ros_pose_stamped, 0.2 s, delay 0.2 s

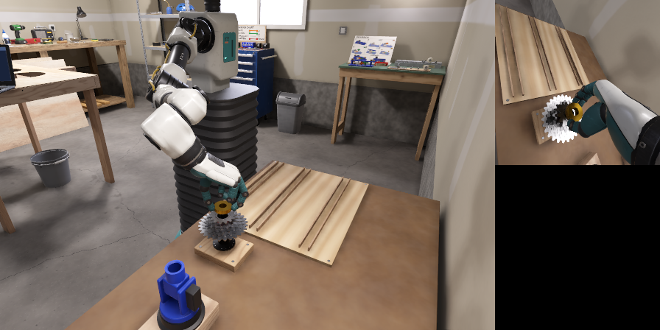R 459 -593 921, 0 0 -100, 72 69 0, 34, tips 15 21 124, 24 70 125, 7 71 125, -10 43 56, -22 42 51. Base. Camera 801 -1041 1300, -47 76 -44, 85 52 0
pose: {position: {x: 0.4589, y: -0.5933, z: 0.9213}, orientation: {x: -0.392, y: -0.920, z: 0.001, w: 0.001}}
gripper: {position: 0.0342}
thumb: {thumb_x: 0.0150, thumb_y: 0.0215, thumb_z: 0.1243}
index: {index_x: 0.0236, index_y: 0.0703, index_z: 0.1251}
middle: {middle_x: 0.0065, middle_y: 0.0709, middle_z: 0.1253}
ring: {ring_x: -0.0099, ring_y: 0.0432, ring_z: 0.0558}
little: {little_x: -0.0218, little_y: 0.0418, little_z: 0.0513}
base: {forward: 0.0000, left: 0.0000, turn_left: 0.000}

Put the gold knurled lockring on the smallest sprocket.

pose: {position: {x: 0.4585, y: -0.5938, z: 0.9182}, orientation: {x: -0.392, y: -0.920, z: 0.001, w: 0.001}}
gripper: {position: 0.0195}
thumb: {thumb_x: 0.0163, thumb_y: 0.0423, thumb_z: 0.1193}
index: {index_x: 0.0222, index_y: 0.0604, index_z: 0.1226}
middle: {middle_x: 0.0063, middle_y: 0.0611, middle_z: 0.1223}
ring: {ring_x: -0.0103, ring_y: 0.0428, ring_z: 0.0558}
little: {little_x: -0.0214, little_y: 0.0417, little_z: 0.0513}
